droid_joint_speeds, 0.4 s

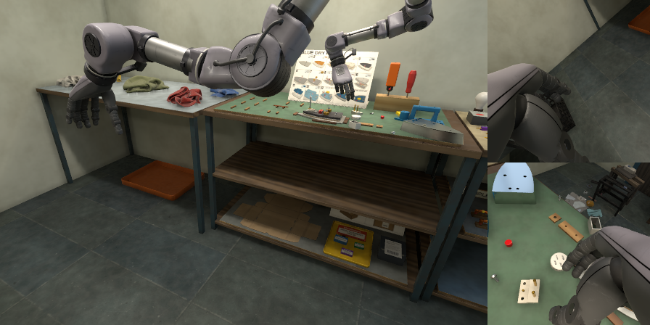R joints -23 61 103 74 -97 -99, 200 -537 888, -20 -37 -91, -47 85 -25, 49, tips 15 15 125, 23 79 126, 5 79 126, -11 40 66, -27 38 59. L joints 21 21 80 23 -65 -4, 592 424 924, 0 0 -100, -100 0 0, 96, tips 15 12 123, 26 -105 124, 5 -106 125, -16 -106 122, -40 -102 103. Torso joints 551. Base. Camera -62 798 1141, 48 -77 -43, -85 -53 1

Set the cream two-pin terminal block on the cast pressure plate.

[-0.10, 0.13, -0.36, 0.37, 0.11, -1.36, 0.49, 0.000, 0.000, 0.000, 0.000, 0.000, 0.000, 0.000, 0.000, 0.000, 0.000, 0.000, 0.000, 0.000, 0.000, 0.000, 0.00, 0.00, 0.00, 0.00, 0.00, 0.00, 0.00, 0.000, 0.000, 0.000, 0.000, 0.000, 0.000, 0.000, 0.000, 0.000, 0.000, 0.000, 0.000, 0.000, 0.000, 0.000, 0.000, 0.000, 0.000, 0.000]
